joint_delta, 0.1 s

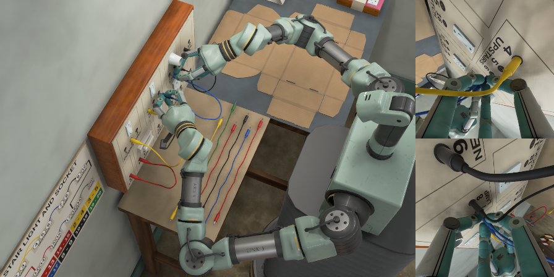R joints 74 37 -52 110 77 -75 -68, 627 -70 352, 70 56 -44, -71 56 -42, 8, tips 0 -13 146, 11 4 144, -10 4 143. L joints 70 33 -55 111 63 -61 -56, 629 16 350, 70 -65 -29, 71 66 23, 7, tips 0 13 146, 11 -3 144, -10 -3 143. Torso joints 365. Base. Camera 155 766 1660, 20 -45 -87, -91 -41 0

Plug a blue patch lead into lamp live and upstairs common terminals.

R501499500497501501498492t500500500i490498495m509499496 L500500500499500500500493t500501500i491501496m509501496 B500500500
